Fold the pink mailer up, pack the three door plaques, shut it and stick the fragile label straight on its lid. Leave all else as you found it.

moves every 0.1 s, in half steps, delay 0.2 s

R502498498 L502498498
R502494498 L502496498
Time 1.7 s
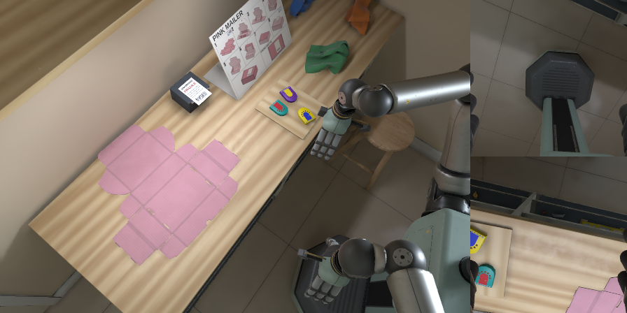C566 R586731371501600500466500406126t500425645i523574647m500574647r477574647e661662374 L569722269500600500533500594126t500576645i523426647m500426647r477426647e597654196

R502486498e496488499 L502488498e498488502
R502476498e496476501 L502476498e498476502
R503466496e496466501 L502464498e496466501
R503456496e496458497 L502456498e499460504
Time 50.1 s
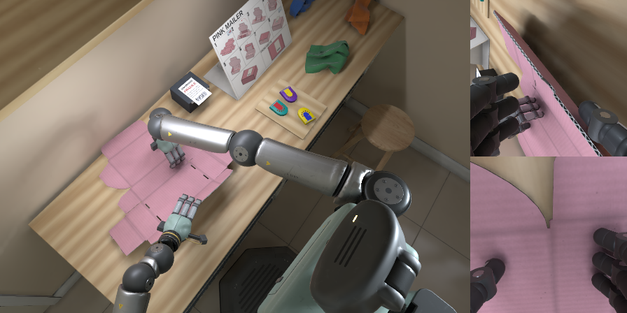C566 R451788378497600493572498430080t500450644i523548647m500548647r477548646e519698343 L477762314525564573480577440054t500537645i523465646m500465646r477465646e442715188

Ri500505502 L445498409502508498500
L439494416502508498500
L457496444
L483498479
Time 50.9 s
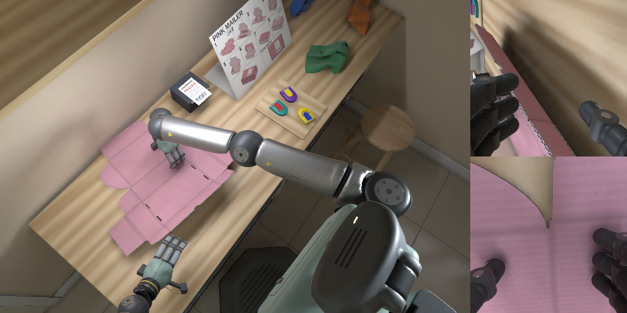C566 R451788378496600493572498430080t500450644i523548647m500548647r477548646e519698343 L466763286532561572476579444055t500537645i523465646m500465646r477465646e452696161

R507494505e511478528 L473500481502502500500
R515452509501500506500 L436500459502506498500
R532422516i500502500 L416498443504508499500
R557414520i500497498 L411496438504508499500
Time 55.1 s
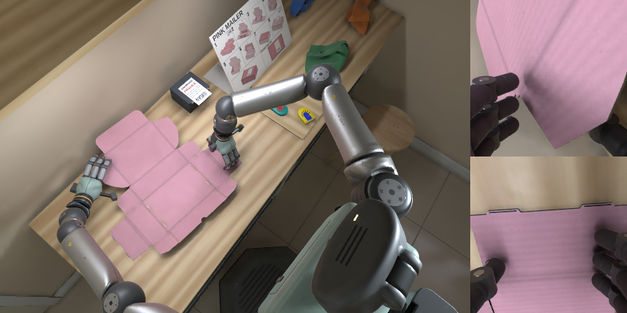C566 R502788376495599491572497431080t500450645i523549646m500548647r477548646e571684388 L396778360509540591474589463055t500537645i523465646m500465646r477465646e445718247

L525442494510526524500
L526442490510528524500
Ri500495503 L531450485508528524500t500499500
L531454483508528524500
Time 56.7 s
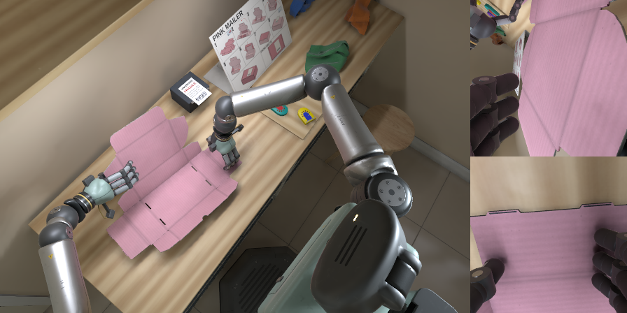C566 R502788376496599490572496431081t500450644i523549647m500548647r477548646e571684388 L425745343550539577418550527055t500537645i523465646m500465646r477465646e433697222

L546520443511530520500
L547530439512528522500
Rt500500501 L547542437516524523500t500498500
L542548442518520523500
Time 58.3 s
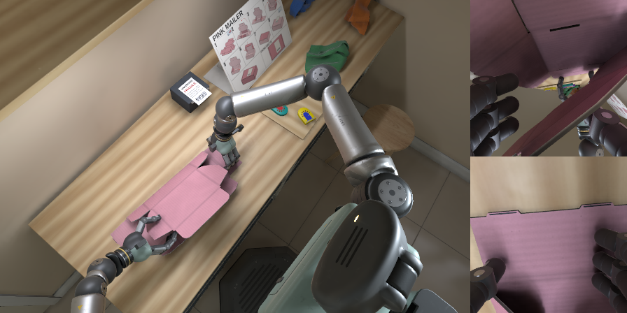C566 R502788376495599491572497431080t500451645i523549646m500548647r477548646e571684388 L454773304560549563439478576056t500539645i523465646m500465646r477465646e435695194

L489478518490494490500t500495500
L476458534483486479500e491484527
Ri500493502 L468450543482484475500e490490533
L468456545480484476500e494496534
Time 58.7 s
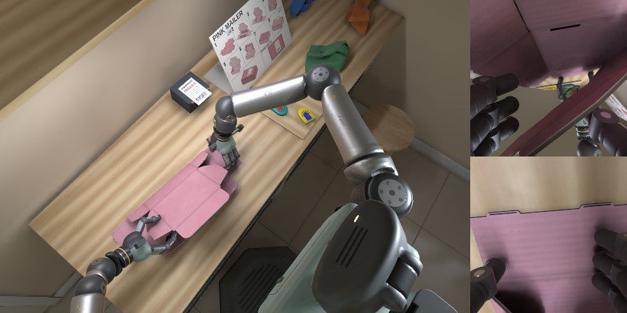C566 R502788376496599491572497431080t500451645i523549647m500548647r477548646e571684388 L453772305560549562437482575054t500537645i523465646m500465646r477465646e435695195

L468462547480484476500t500500499e493500539
L465466551482484477500e492502547
Rt500500499 L464472555482482475500e493504552
L464480555482482475500t500502500e497508552
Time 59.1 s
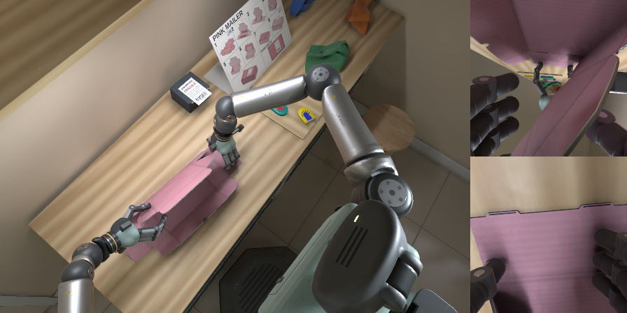C566 R502788376495599491572497431080t500451645i523549646m500548647r477548646e571684388 L446762315562547563427505568051t500534645i523465646m500465646r477465646e433693202

Ri500492502 L461488548484482477500
L457492539485480479500t500502500
L449498524487476480500
Rt500500501i500492503 L440500508489472482500
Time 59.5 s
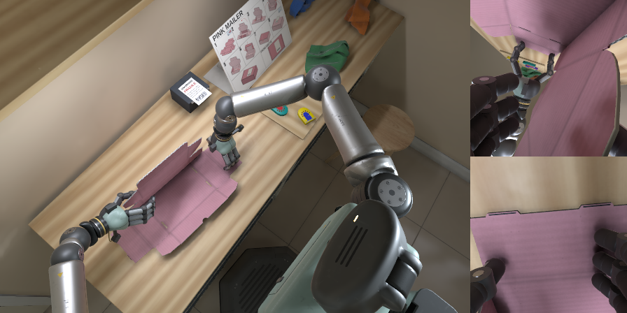C566 R502789376496599491572496431080t500450644i523548646m500548647r477548646e571684388 L438757326562544565422528556053t500536645i523465646m500465646r477465646e432695213

L430504492491474484500
R504522499503502509500 L426506479492476486500
R505508497503516509500 L422508468494478487500
R505488493503530507500 L427508455494480487500
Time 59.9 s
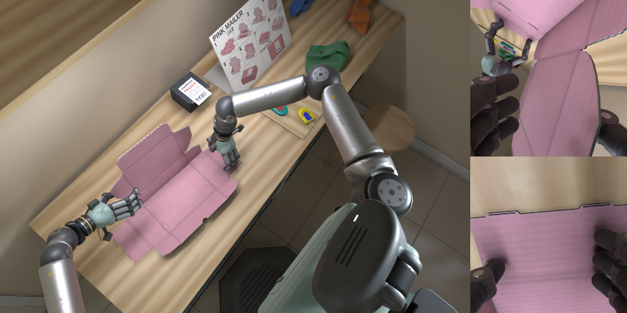C566 R502788376496599491572497431080t500450645i523548646m500548646r477548646e571684388 L424757328555541573418544537054t500537645i523465646m500465646r477465646e433698215

R500474488501538506500 L471504434491482484500
R496464485501540504500i500501500 L517502412485480483500
R490468478500538502500i500505498 L545502402483478483500
R482478475500538498500i500506498 L556504408483478481500
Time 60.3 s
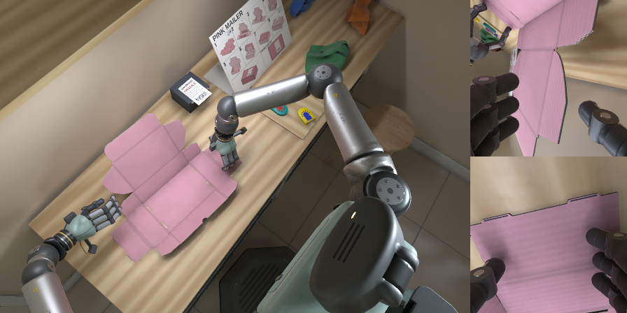C566 R502786375493599492558498419080t500450645i523541649m500548647r477548646e574684388 L411759318548540578419555522054t500537645i523465646m500465646r477465646e433700208

R470490475500538498500 L568512424481478480500
R466498476498538498500i500503499 L577516440481478480500
R464500473498538498500 L588520448481480480500
R466498472501536496500 L593518455483480481500
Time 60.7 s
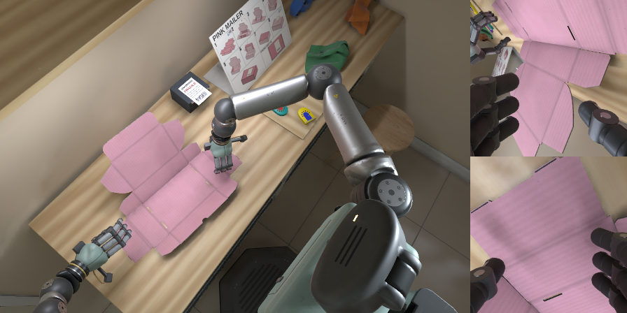C566 R498781370492600495532498405081t500450645i523547647m500548647r477548646e570683387 L422761299540545580426567500054t500537645i523465646m500465646r477465646e440699182

R467496470500538498500e450500481 L596518460483480481500
R467498468498538498500e451498479 L597520466483480481500
R467498470498536498500e451492477 L599522481483478481500
R464500472498538498500e450492475 L603524493481478480500
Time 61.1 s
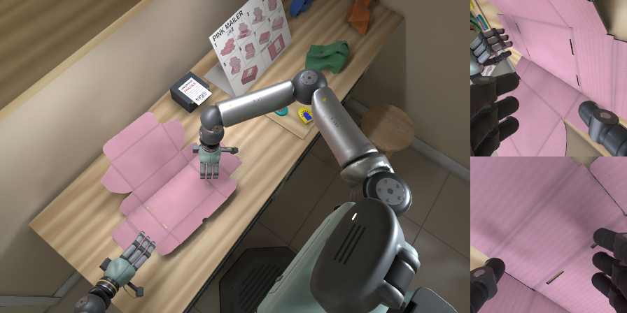C566 R489781364494600497504497400081t500450645i523548647m500548647r477548646e561685384 L441765289534550579438576479054t500537645i523465646m500465646r477465646e448696166

R464500473500538498500 L603524506481480480500
R466504474499538496500e451502469 L601526517483480481500
R468508472499536496500e451498467 L596530533483478481500
R468508474500536498500e455502468 L586534545481478480500e472550556
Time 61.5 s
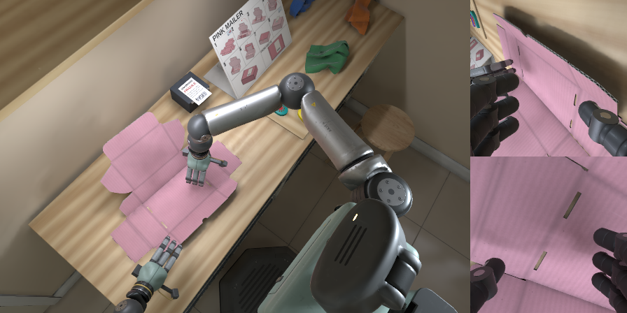C566 R481781358495600498475497403081t500450645i523548646m500548647r477548646e551683379 L462771286529557577455579459054t500537645i523465646m500465646r477465646e451695162

R468510474500538498500 L565534556483482483500e469556572
R468514474498538498500 L543530558486484487500e473550574
R468516474498536498500e458508462 L524522537
R470514476500534498500e458500460
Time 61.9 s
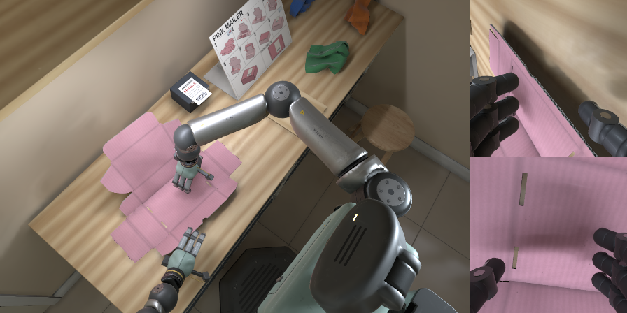C566 R474783352498600499449498414081t500450645i523548646m500548646r477548646e541684372 L480778296526562574474578443054t500537645i523465646m500465646r477465646e446705173

R482516485502522498500 L502498498500500500500
R497524493
R504526501500500502500
R504524503
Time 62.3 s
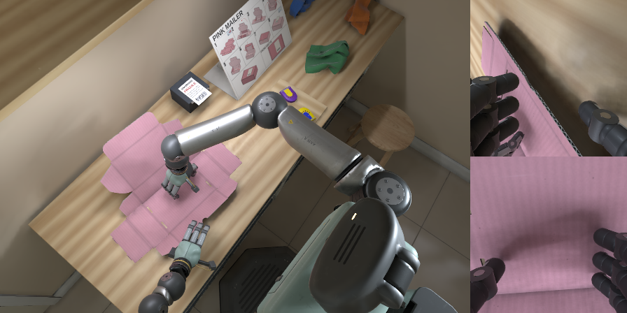C566 R467787348500600499430499428081t500450645i523548646m500548646r477548646e533686364 L482781300525564573479577439054t500537645i523465646m500465646r477465646e444709179

R504524503
hold
hold
Ri500500501
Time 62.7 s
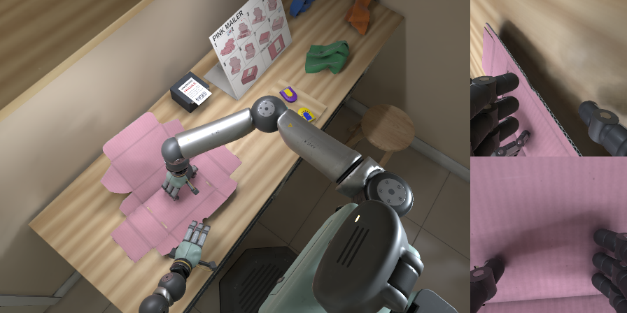C566 R467789347499600500430499429081t500450645i523548646m500548646r477548646e533688364 L483781300525564573479577439054t500537645i523465646m500465646r477465646e444709179

L502500502
Rt500502501
Rm500501501 L500500502
Ri500501501
Rr500501501
Rt500503501
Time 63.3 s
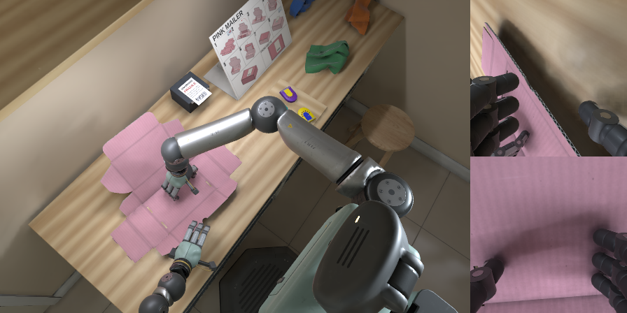C566 R467789347499600499430499429081t500449645i523548646m500548646r477548646e533688363 L483781300525564573479577439054t500537645i523465646m500465646r477465646e444709179

hold
hold
L478502521
Rr500499500 L459500540500498500500
L458480542
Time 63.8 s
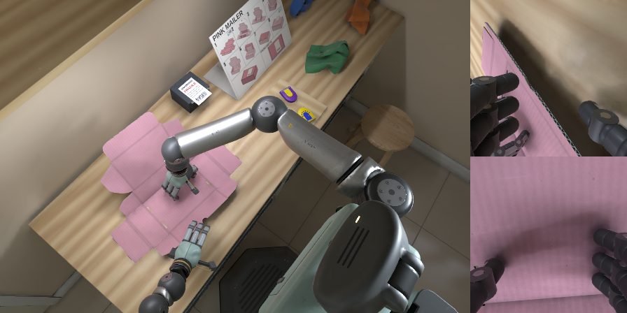C566 R467789347499600499430499429081t500450645i523548647m500548647r477548647e533688364 L483781300525564573479577439054t500537645i523465646m500465646r477465646e444709179

Rt500503501 L466462535
L464458534
L459464540
Rt500504501 L456472545
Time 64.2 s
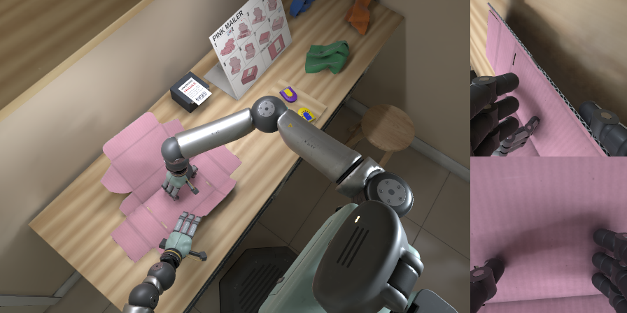C566 R467789347499600499430499429081t500450645i523548647m500548647r477548647e533688364 L474777308524564573480577439055t500537645i523465646m500465646r477465646e442709184

L451482548t500498500
Rm500501501 L453492547e487496540
Rm500501500 L459500540500500502500
L473502526t500496500
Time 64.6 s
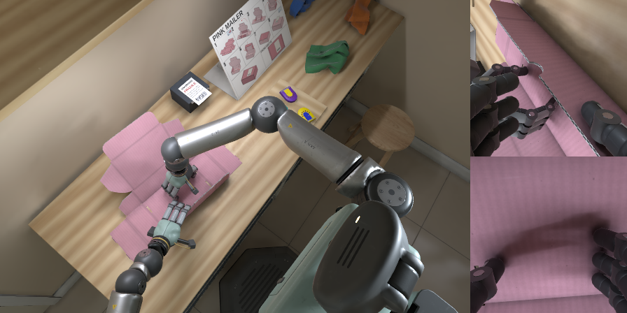C566 R467789347499600499429499429081t500450645i523548647m500548647r477548647e533688364 L466771316525564573480577439057t500540645i523465646m500465646r477465646e439708191

Rm500501500 L490502512
Lt500497500
hold
Rt500504500 L504502499t500497500i500502500m500502500r500502500
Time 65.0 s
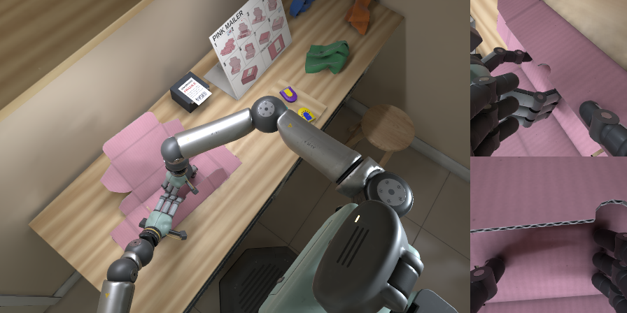C566 R467789347499600499429499429081t500450645i523548647m500548647r477548647e533688363 L460771321525564572480576439055t500537645i523465646m500465646r477465646e437707196

L531504473t500495500i500505500m500505500r500505500
L561506441t500493500i500508500m500508500r500508500
Rr500499500 L568512424500502500500t500491500i500510500m500510500r500510500
Rt500504501 L558518421500508500500i500507500m500507500r500507500
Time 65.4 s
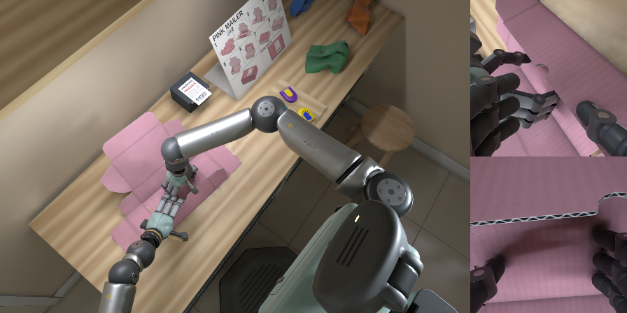C566 R467789348499600499429499429081t500450645i523548647m500548647r477548647e533688364 L463772319524564572480576439049t500534645i523467646m500467646r477467646e438707193

L531522416498520502500t500492498i500504499m500504499r500504499
L505522414493530503500t500480493i500510497m500510497r500510497
L478522417493536503500t500499500i500502500m500502500r500502500
L458522424493538503500t500501501
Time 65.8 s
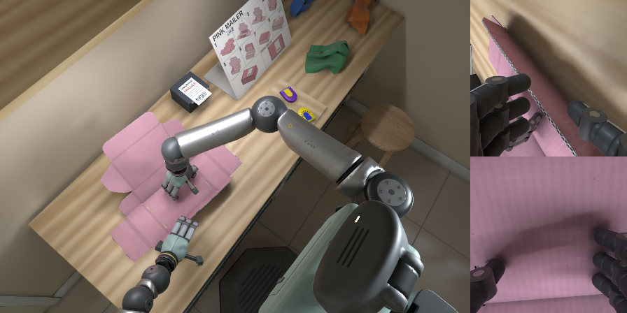C566 R467789348499600499429499429081t500450645i523548647m500548647r477548647e533688364 L474775301529565570475576440032t500525644i523476646m500476646r477476646e443705179

L445522432493538503500t500493499i500504500m500504500r500504500e497476495
Ri500500501 L437522440493534503500t500503502i500499501m500499501r500499501
L440524459494522501500t500499500i500501500m500501500r500501500
L450524483t500506502i500499501m500499501r500499501
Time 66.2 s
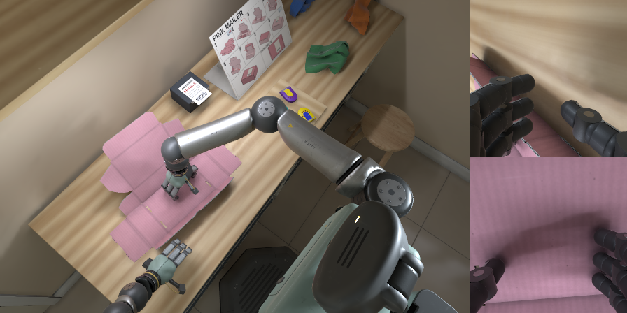C566 R467789348499600499429499429081t500450645i523548647m500548647r477548647e533688364 L467780284544569558457572446022t500519643i523479646m500479646r477479646e444699173

L455516517
Rr500498499 L452506541500500502500
L455500551
Ri500499500r500499500 L454500553
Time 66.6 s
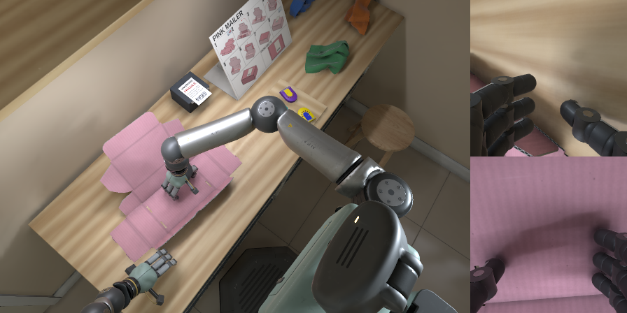C566 R467789348499600499429499429081t500450645i523548647m500548647r477548647e533688364 L455785279549570552452571449023t500521644i523480647m500480647r477480647e442700177

Rr500501500 L460500558
L467500561
Ri500499501r500501501 L478500567
Rm500500501 L492498568
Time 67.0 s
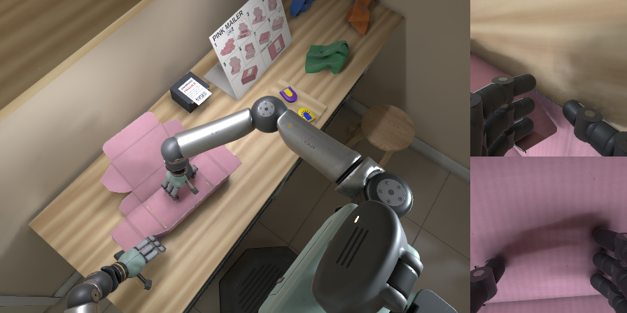C566 R467789348499600499429499429081t500450645i523548646m500548646r477547646e533688364 L446785290549570552452571449025t500522645i523480647m500480647r477480647e438703189

Rt500505501 L516498562r500499500e492504549
L538500551
L546500536
L545502522
